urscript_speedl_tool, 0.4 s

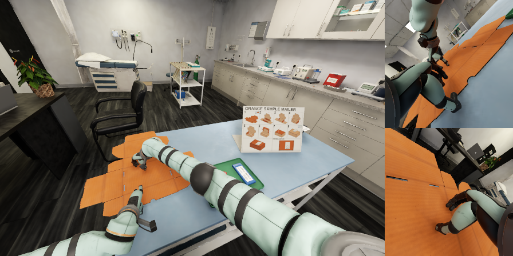R -246 571 449, 0 100 0, -92 0 40, 44, tips 13 10 104, 17 67 105, 4 67 105. L -178 564 273, -2 94 35, 23 34 -91, 25, tips 13 -13 91, 13 -66 92, 5 -36 63. Base. Head -23 26. Camera 586, 3 56 83, 100 -6 0

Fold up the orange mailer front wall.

speedl(in_tool([0.000, -0.001, 0.001, 0.00, 0.00, 0.00]), a=5) # right
rq_move(115) # right
set_thumb([-0.001, 0.003, 0.002]) # right
set_index([0.005, 0.003, 0.001]) # right
set_middle([0.000, 0.003, 0.002]) # right
speedl(in_tool([0.000, -0.005, 0.003, 0.00, 0.00, 0.00]), a=5) # left
rq_move(175) # left
set_thumb([0.000, 0.000, 0.000]) # left
set_index([0.000, 0.000, 0.000]) # left
set_middle([0.000, 0.000, 0.000]) # left
set_base([0.000, 0.000, 0.000])
set_head([0.00, 0.00])
